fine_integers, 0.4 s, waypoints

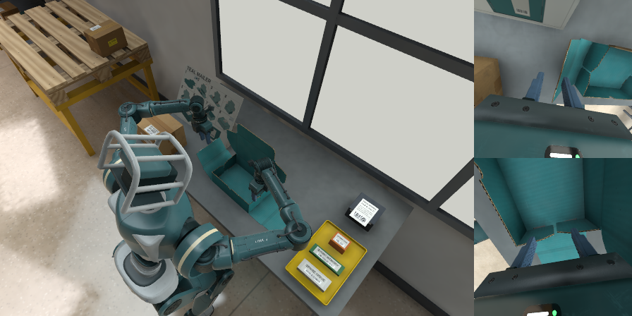R 445 -128 85, 1 1 -100, 100 -1 1, 68. L 459 248 137, -1 -16 -99, -3 -99 16, 36. Base. Camera -117 -547 1234, 43 43 -79, 70 -71 -1
44501,-12795,8485,-22347,-22048,-200,6835,45940,24772,13724,29832,-412,-130,3586,0,0,0

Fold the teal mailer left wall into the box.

44600,-12839,7540,-22431,-21948,-50,6824,46123,28128,12960,29938,-410,-134,3587,29,23,-2
